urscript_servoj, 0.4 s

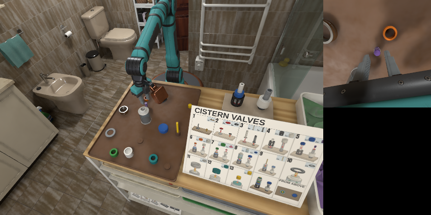R joints 25 1 101 0 78 -65, 612 -258 55, 0 0 -100, -64 77 0, 32. Base. Camera 1304 -191 737, -67 2 -74, 15 98 -11
servoj([0.4383, 0.0254, 1.7593, -0.0003, 1.3543, -1.1294])
rq_move(180)
set_base([0.000, 0.000, 0.0000])

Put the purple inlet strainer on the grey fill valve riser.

servoj([0.4368, 0.0305, 1.7940, -0.0002, 1.3136, -1.1279])
